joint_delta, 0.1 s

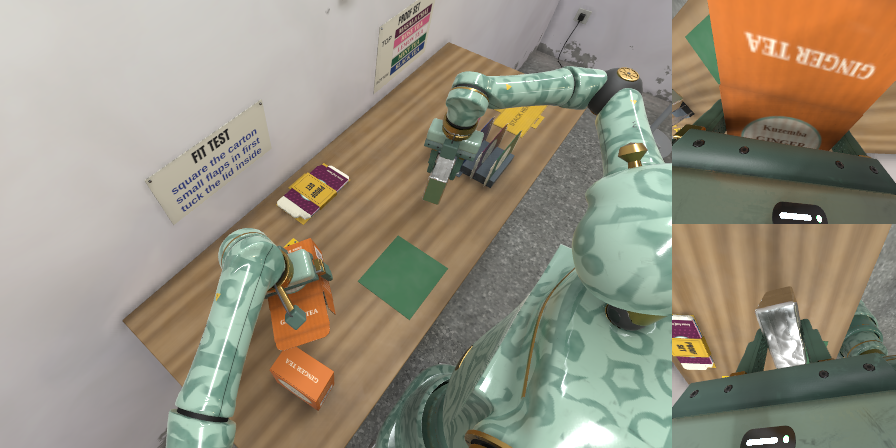R joints 102 69 -91 118 -120 108 89, 418 -312 157, 0 5 -100, -96 -27 -2, 44. L joints 91 43 -75 107 129 -100 58, 468 126 180, -2 -35 -94, 58 76 -29, 103. Torso joints 317. Base. Camera 218 313 847, 36 -42 -83, -77 -64 0

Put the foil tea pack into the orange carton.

R527513523490574495257497 L529514463500508532680496 B500500500
